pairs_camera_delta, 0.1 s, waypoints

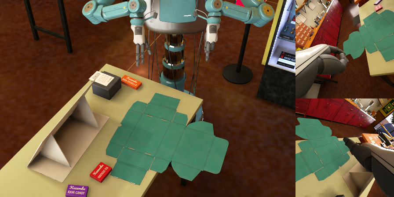R -33 -217 1764, 1 71 71, -2 71 -71, 31, tips 62 100 77, 27 141 100, 4 150 105. L 299 -231 1803, 1 71 71, 2 -71 71, 0, tips 33 -78 94, 29 -110 121, 5 -40 64. Base. Camera 1385, -1 -71 -71

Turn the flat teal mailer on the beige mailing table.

R: position x=+0 y=+0 z=+0 grip=-15 thumb thumb_x=-6 thumb_y=-5 thumb_z=+8 index index_x=+1 index_y=-12 index_z=+10 middle middle_x=+1 middle_y=-46 middle_z=+16 | L: thumb thumb_x=+0 thumb_y=+0 thumb_z=+0 index index_x=+0 index_y=+0 index_z=+0 middle middle_x=+0 middle_y=+0 middle_z=+0 | base forward=+0 left=+0 turn_left=+0.0
